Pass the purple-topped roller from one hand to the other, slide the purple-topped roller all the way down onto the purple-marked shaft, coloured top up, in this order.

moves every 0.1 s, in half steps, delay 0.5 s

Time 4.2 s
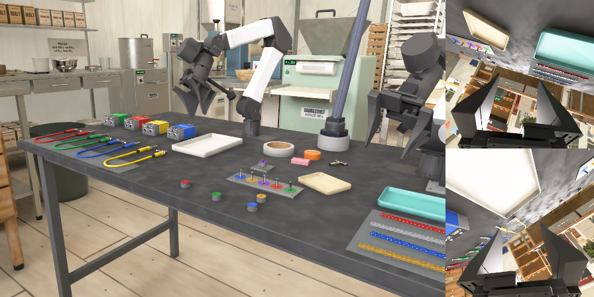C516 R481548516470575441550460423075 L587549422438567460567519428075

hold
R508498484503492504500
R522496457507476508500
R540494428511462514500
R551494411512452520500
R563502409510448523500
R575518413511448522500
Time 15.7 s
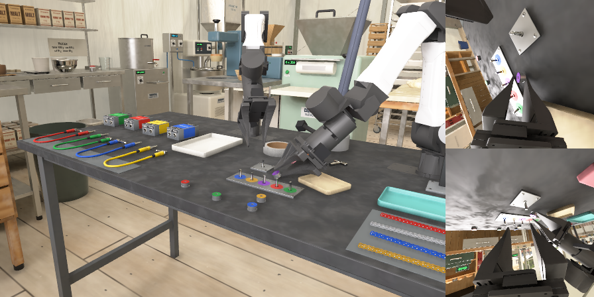C516 R525559466507571430600492501040 L536569449427568498568573500022

L494502503433570495503
L495506502436566494500
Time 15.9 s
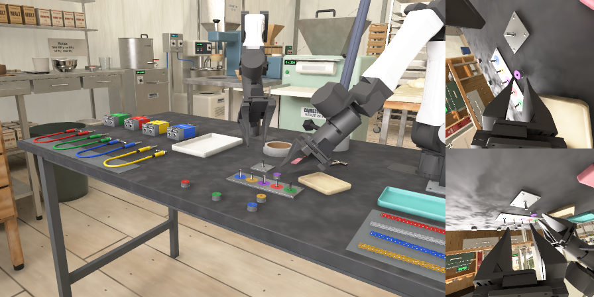C516 R525559466507571430600492501040 L540567449427569498568572487022

L497506501440562494503
L496504500447554493500
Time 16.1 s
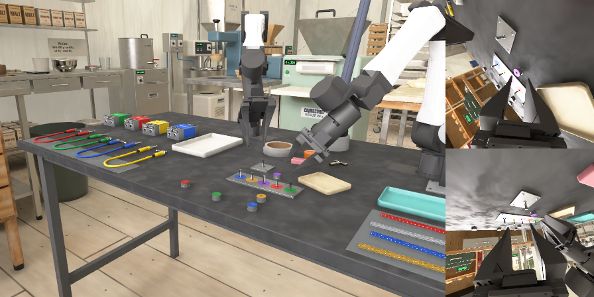C516 R525559466507571430600492501040 L541566449429570499564565459028

L495502502457544496500
L495500502466534496500
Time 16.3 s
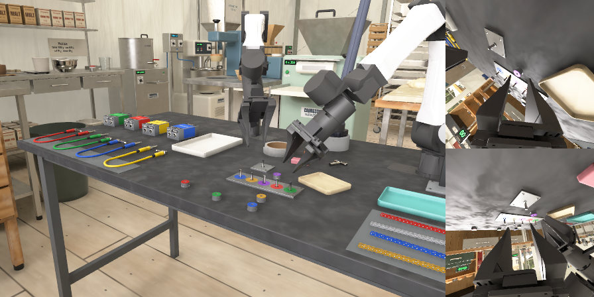C516 R525559466507571430600492501040 L541566450430572499553551433033

L495502502475526496500
L496502500486516497500
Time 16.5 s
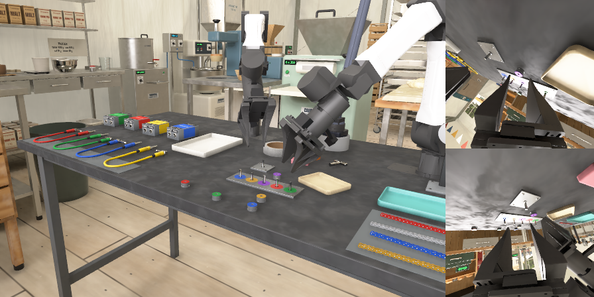C516 R525559466507571430600492501040 L540566450431572499537535414036

hold
L499500502
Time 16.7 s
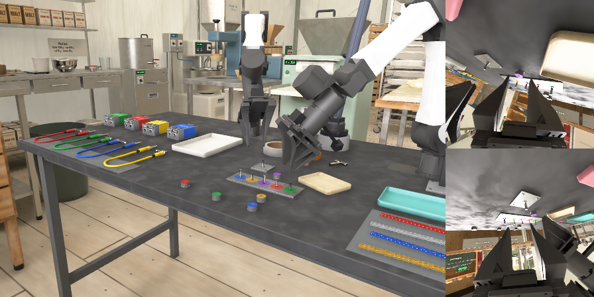C516 R525559466507571430600492501040 L540567450432574499521518404039

hold
hold
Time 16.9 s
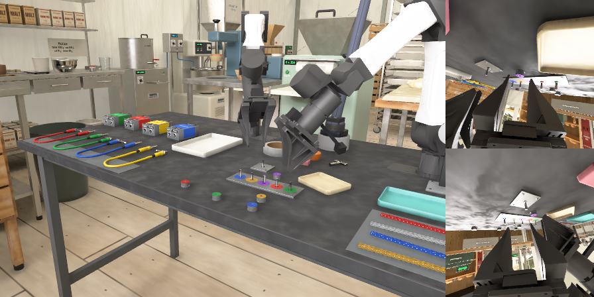C516 R525559466507571430600492501040 L540567450433574498509506401039

hold
hold
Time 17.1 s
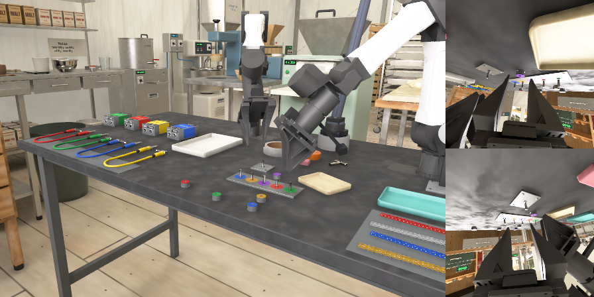C516 R525559466507571430600492501040 L540567450433574498504501400039

L481506493497500501497
L466512487498498504500
L458516490
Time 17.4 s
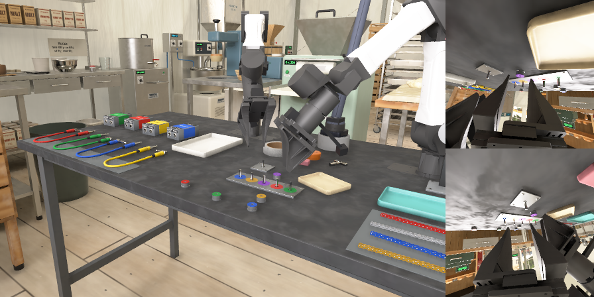C516 R525559466507571430600492501040 L540567450433574499503501400039

L463514490
L475516492
L488518494497500501500
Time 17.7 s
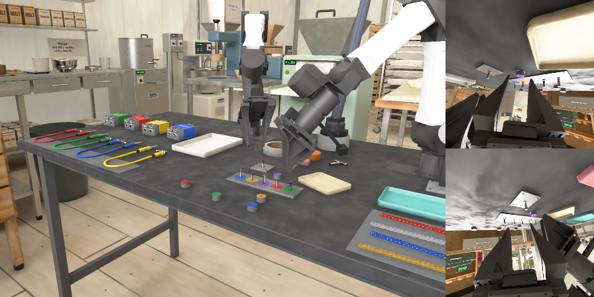C516 R525559466507571430600492501040 L540567450433574498503501400038

L494514495
hold
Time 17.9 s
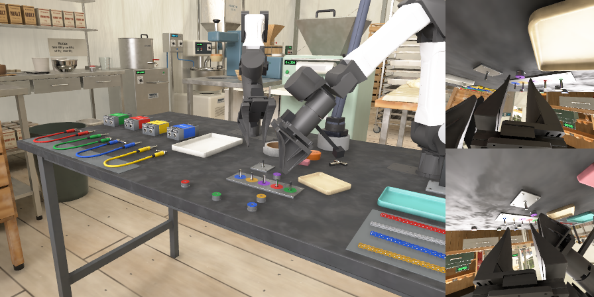C516 R525559466507571430600492501040 L537569449433574498504501400036

hold
hold
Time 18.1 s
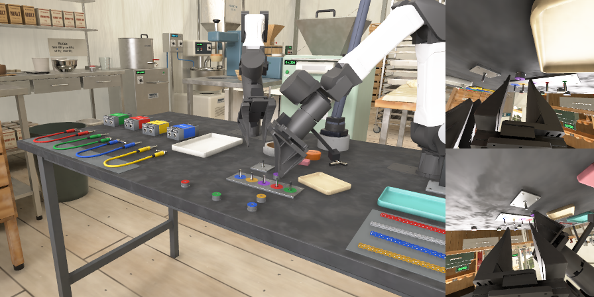C516 R525559466507571430600492501040 L534571449433574498504501400036

L501502498498500499464
L499494502500500500500
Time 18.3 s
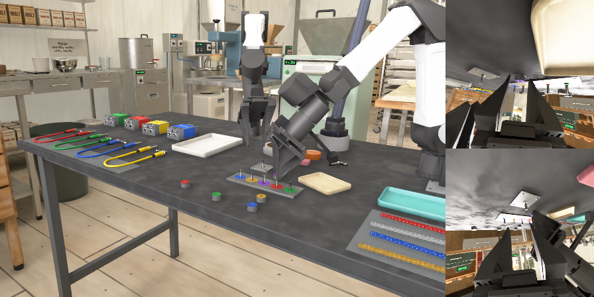C516 R525559466507571430600492501040 L534572449433574498503500400036

L497474496
L494452490501500503500
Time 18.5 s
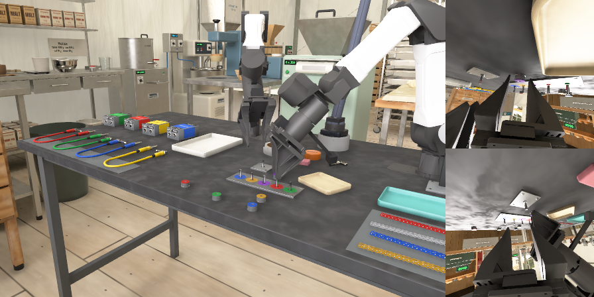C516 R525559466507571430600492501040 L533572449432573498504500400036

L484442483501502503500
L475444474499502502500
L467460465
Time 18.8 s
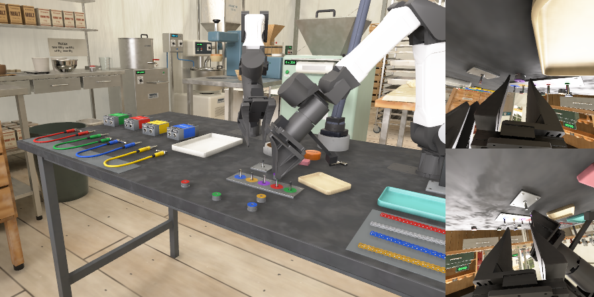C516 R525559466507571430600492501040 L533572449432573498503500400030

L464480461
L467502463
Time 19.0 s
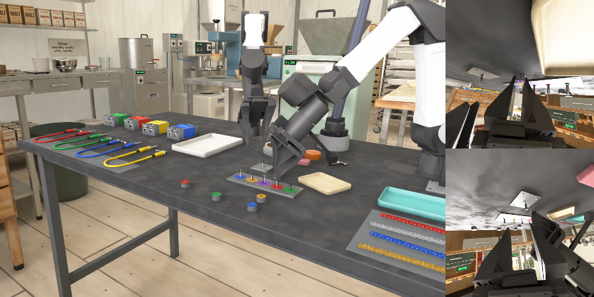C516 R525559466507571430600492501040 L534571449433574498503501400019

L474512468
L482512477
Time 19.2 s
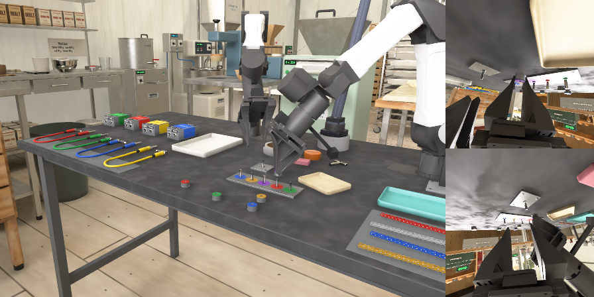C516 R525559466507571430600492501040 L533568448434575499503501400019

L487506482
L493502487
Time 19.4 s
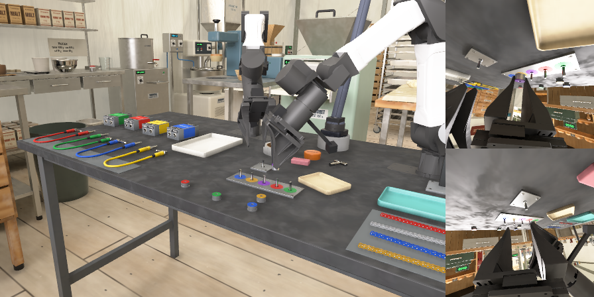C516 R525559466507571430600492501040 L531563445433574499503501400019

hold
hold
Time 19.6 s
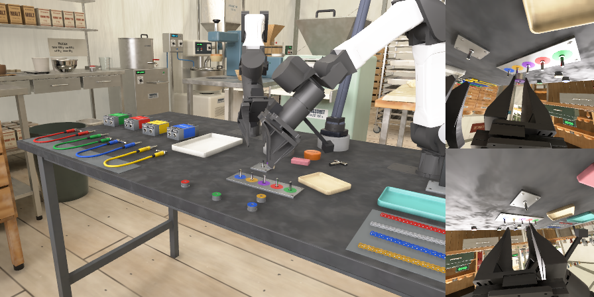C516 R525559466507571430600492501040 L527563441432573498503500400019

L496502498
hold
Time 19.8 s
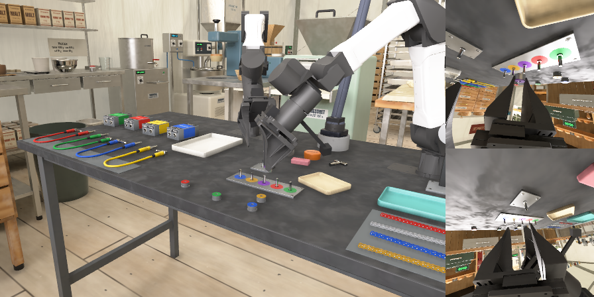C516 R525559466507571430600492501040 L526564439432574498503500400019

hold
hold
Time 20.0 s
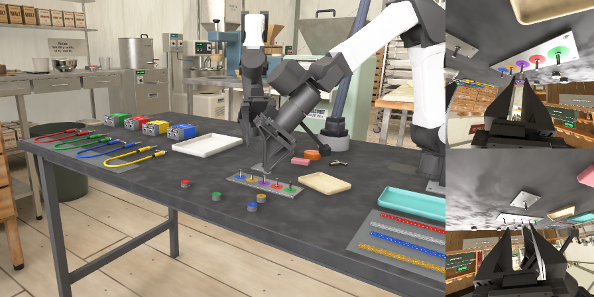C516 R525559466507571430600492501040 L525564438433574498503500400019

L496506498
L496508498500500500500
L494506499
L495506497
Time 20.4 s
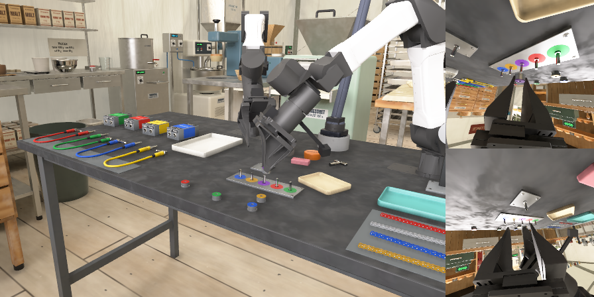C516 R525559466507571430600492501040 L525564438432574498503500400019

hold
hold
hold
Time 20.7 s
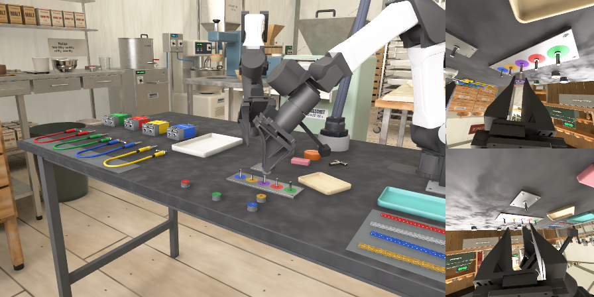C516 R525559466507571430600492501040 L525564438433574498503500400019

L496506498
hold
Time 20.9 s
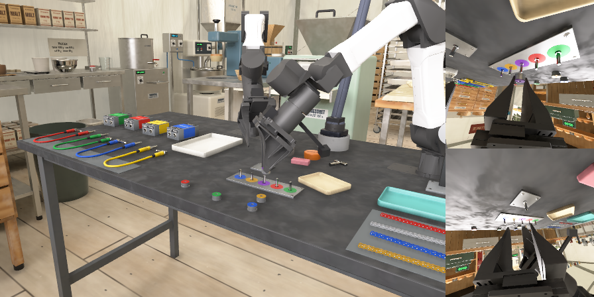C516 R525559466507571430600492501040 L525564438432574498503500400019

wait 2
L500512500501500498500
L502518501500500496500
L504520500500500496500
L504518497500500496500
L503516499
L499518502
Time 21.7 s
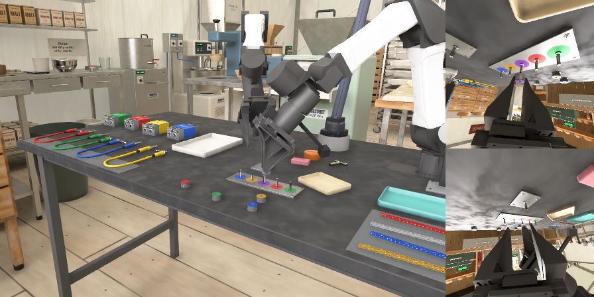C516 R525559466507571430600492501040 L525564438432574498503500400019

L500520500
L501522498
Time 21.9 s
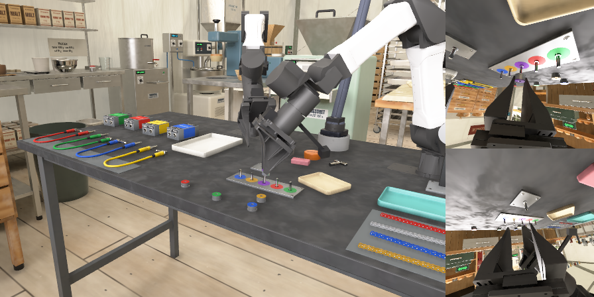C516 R525559466507571430600492501040 L525565438433574498503500400019

L503526499501500494500
L506528501502500492500
L517532502502500488500
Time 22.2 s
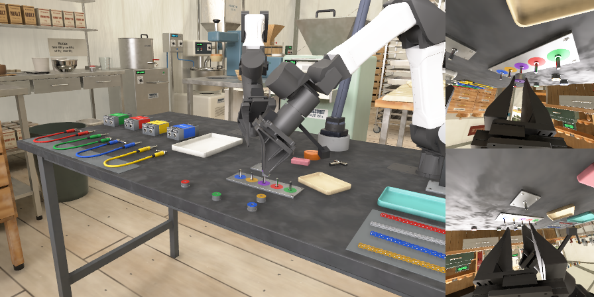C516 R525559466507571430600492501040 L525566438433574498503500400019

L525530504503500486500
L527528500
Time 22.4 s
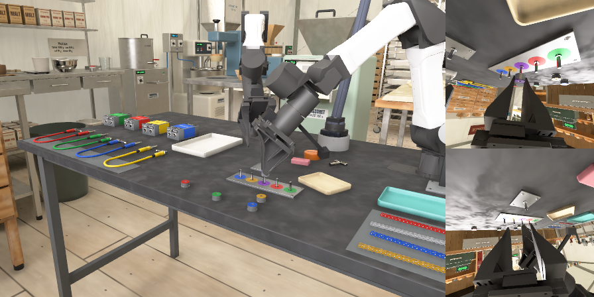C516 R525559466507571430600492501040 L524566438433574498503500400019

L527528505501500485500
hold
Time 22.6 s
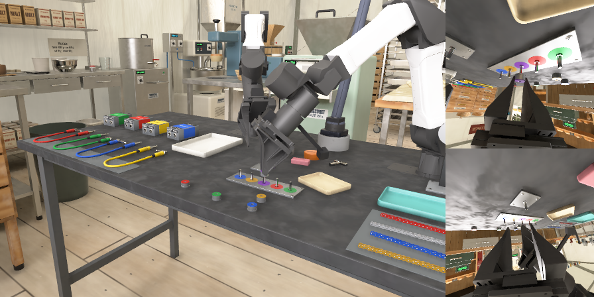C516 R525559466507571430600492501040 L524566438432574498503500400019

L527528500
L526528502
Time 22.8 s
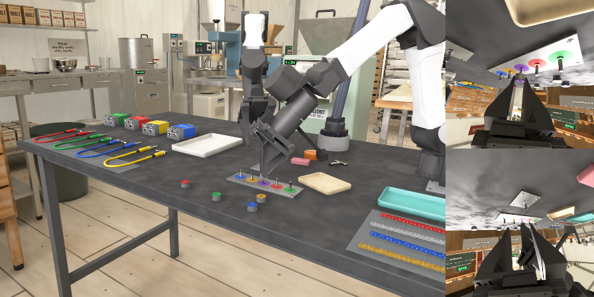C516 R525559466507571430600492501040 L524567438433574499503501400019

L519530507503502490500
L513532505501502494500
L512536508
L511534506500502496500
L512532506
L512530506
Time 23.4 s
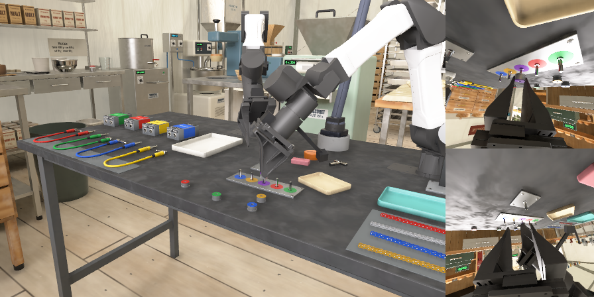C516 R525559466507571430600492501040 L524567438433574499503501400019

L512530506
hold
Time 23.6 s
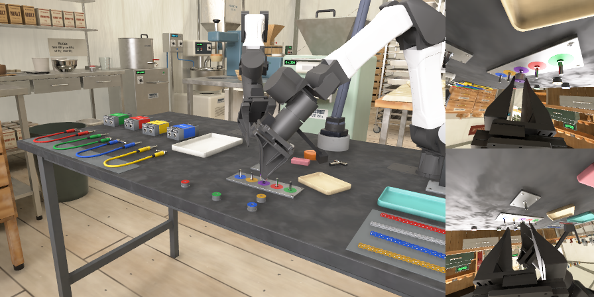C516 R525559466507571430600492501040 L524569438433574499502501400019

hold
L505516503501502498500
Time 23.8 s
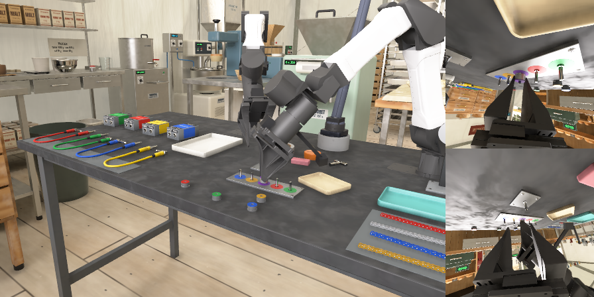C516 R525559466507571430600492501040 L524570438433574499502500400019

L499504502500500500517
L498502504
L499502502
hold
L501498503
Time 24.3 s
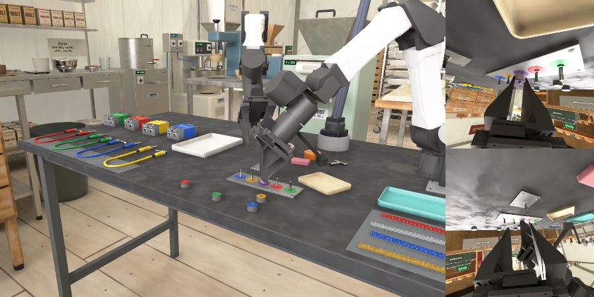C516 R525559466507571430600492501040 L524570438432574499502500400019

L513482500
L529460497501500498539
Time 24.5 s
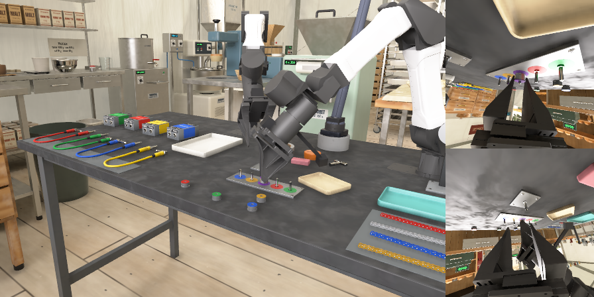C516 R525559466507571430600492501040 L524570438432574499502500400032

L544434498
L551420497
L548418498499500502500
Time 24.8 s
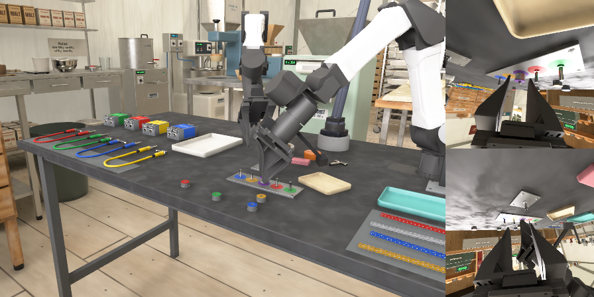C516 R525559466507571430600492501040 L524570438432574499502500400036

L543426500498500504500
L536440501
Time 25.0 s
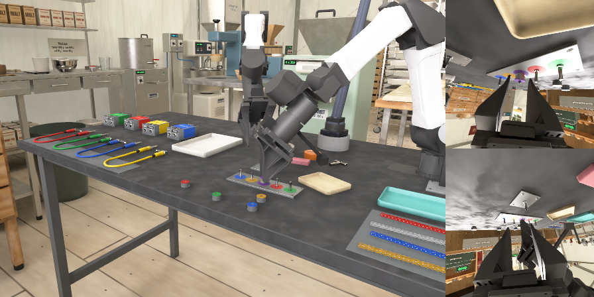C516 R525559466507571430600492501040 L525569438433574498503501400037

L530452500
R500498500 L519468498
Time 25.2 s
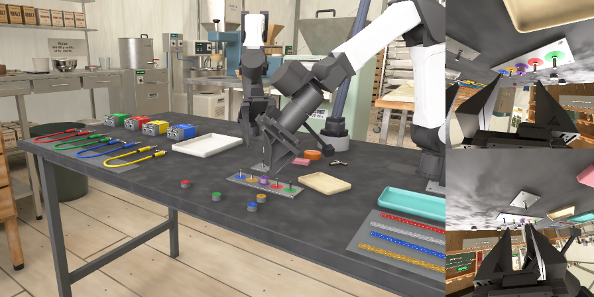C516 R525559466507571430600492501040 L528562438433574499503501400075

hold
hold
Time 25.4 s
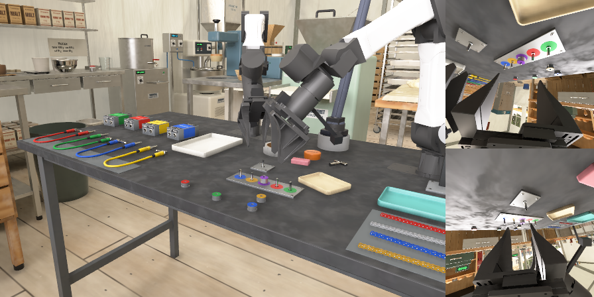C516 R525559466507571430600492501040 L532554438432573498503500400075

L497484496500502504500
hold
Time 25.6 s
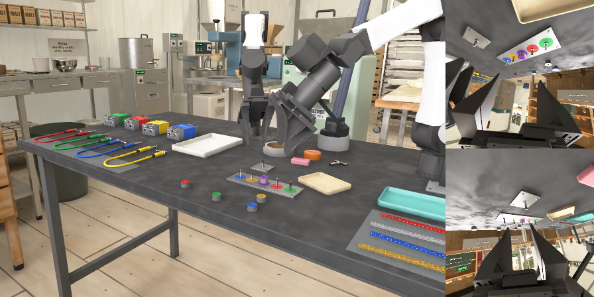C516 R525559466507571430600492501040 L535550438432573498503500400075

L498482499
hold
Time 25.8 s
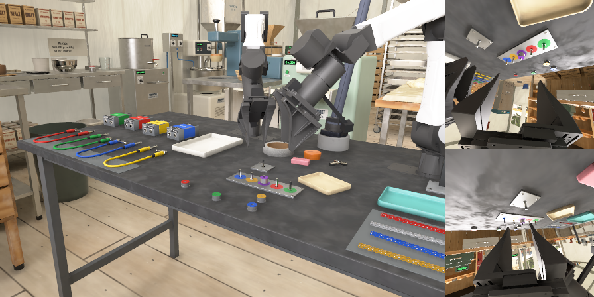C516 R525559466507571430600492501040 L537549438433574498503500400075

hold
hold
hold
